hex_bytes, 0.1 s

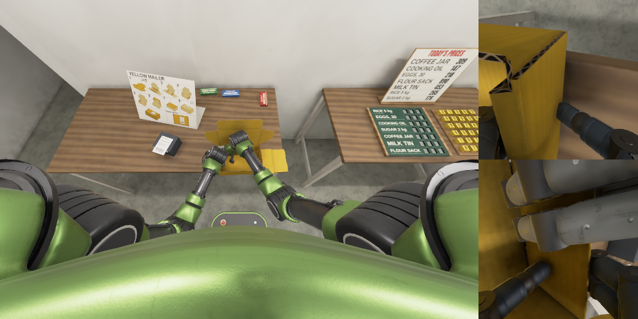R -115 850 416, -72 68 9, -69 -72 -8, 17, tips 0 -17 145, 12 16 147, -12 18 147. L -125 878 362, 20 95 25, -98 20 0, 3, tips 0 5 143, 12 -15 145, -12 -15 145. Base. Head 0 66. Camera 910, 0 91 41, 100 0 0

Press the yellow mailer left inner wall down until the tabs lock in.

800800800800800800FD08008377F58008197FF8007D27FD800800800800800800FFF800800800800800800800800800800800800800800
